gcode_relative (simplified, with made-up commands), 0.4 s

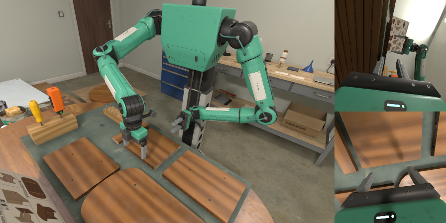R 600 76 251, -1 0 -100, 8 100 0, 99. L 336 98 221, 100 -8 1, -1 1 100, 36. Base. Camera 970 473 772, -71 -47 -53, -59 81 6

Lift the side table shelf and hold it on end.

T1 G91 G1 X0.5 Y0.2 Z-0.3 A0.0 B0.0 C0.0 S99.0
T2 G91 G1 X-0.9 Y-1.9 Z-17.3
